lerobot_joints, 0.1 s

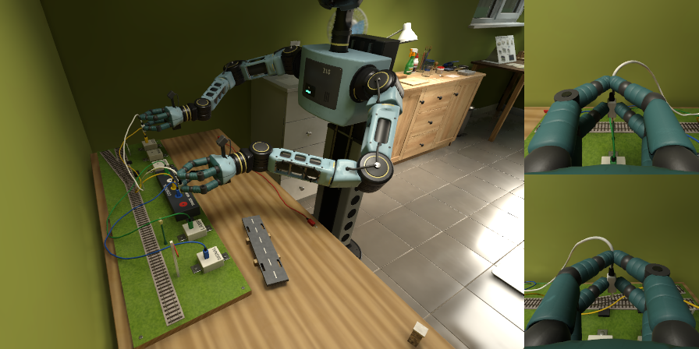R joints 67 50 -86 93 154 43 18, 706 -231 205, 100 4 -4, 4 -100 -3, 0, tips 19 -3 130, 19 7 132, -19 11 130, -19 -10 130. L joints 42 38 -53 96 152 46 -11, 692 194 208, 100 2 -4, 2 -100 -2, 0, tips 19 3 131, 19 -6 132, -19 -10 131, -19 11 131. Torso joints 679. Base. Camera 818 783 605, -43 -72 -55, -87 50 3
{"right_j1.pos": 66.7, "right_j2.pos": 49.7, "right_j3.pos": -85.7, "right_j4.pos": 92.9, "right_j5.pos": 153.8, "right_j6.pos": 42.9, "right_j7.pos": 17.6, "right_grip.pos": 0, "right_thumb_x.pos": 18.6, "right_thumb_y.pos": -2.5, "right_thumb_z.pos": 130.5, "right_index_x.pos": 18.6, "right_index_y.pos": 6.6, "right_index_z.pos": 132.0, "right_middle_x.pos": -18.6, "right_middle_y.pos": 10.7, "right_middle_z.pos": 130.2, "right_ring_x.pos": -18.6, "right_ring_y.pos": -10.4, "right_ring_z.pos": 130.1, "left_j1.pos": 41.7, "left_j2.pos": 37.9, "left_j3.pos": -53.4, "left_j4.pos": 96.4, "left_j5.pos": 152.5, "left_j6.pos": 46.2, "left_j7.pos": -10.5, "left_grip.pos": 0, "left_thumb_x.pos": 18.8, "left_thumb_y.pos": 3.1, "left_thumb_z.pos": 131.0, "left_index_x.pos": 18.6, "left_index_y.pos": -5.8, "left_index_z.pos": 132.0, "left_middle_x.pos": -18.6, "left_middle_y.pos": -9.9, "left_middle_z.pos": 131.0, "left_ring_x.pos": -18.6, "left_ring_y.pos": 11.1, "left_ring_z.pos": 130.8, "t1.pos": 679.1, "forward.pos": 0.0, "left.pos": 0.0, "turn_left.pos": 0.0}

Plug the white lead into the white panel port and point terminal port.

{"right_j1.pos": 65.5, "right_j2.pos": 47.9, "right_j3.pos": -85.9, "right_j4.pos": 92.2, "right_j5.pos": 153.0, "right_j6.pos": 44.7, "right_j7.pos": 17.8, "right_grip.pos": 0, "right_thumb_x.pos": 18.6, "right_thumb_y.pos": 27.1, "right_thumb_z.pos": 107.2, "right_index_x.pos": 18.6, "right_index_y.pos": -38.3, "right_index_z.pos": 90.5, "right_middle_x.pos": -18.6, "right_middle_y.pos": -30.7, "right_middle_z.pos": 96.6, "right_ring_x.pos": -18.6, "right_ring_y.pos": 31.2, "right_ring_z.pos": 96.4, "left_j1.pos": 44.7, "left_j2.pos": 25.1, "left_j3.pos": -57.2, "left_j4.pos": 91.7, "left_j5.pos": 151.9, "left_j6.pos": 54.0, "left_j7.pos": -15.0, "left_grip.pos": 0, "left_thumb_x.pos": 18.8, "left_thumb_y.pos": -27.7, "left_thumb_z.pos": 108.1, "left_index_x.pos": 18.6, "left_index_y.pos": 38.3, "left_index_z.pos": 90.5, "left_middle_x.pos": -18.6, "left_middle_y.pos": 33.5, "left_middle_z.pos": 94.2, "left_ring_x.pos": -18.6, "left_ring_y.pos": -31.9, "left_ring_z.pos": 95.0, "t1.pos": 679.2, "forward.pos": 0.0, "left.pos": 0.0, "turn_left.pos": 0.0}
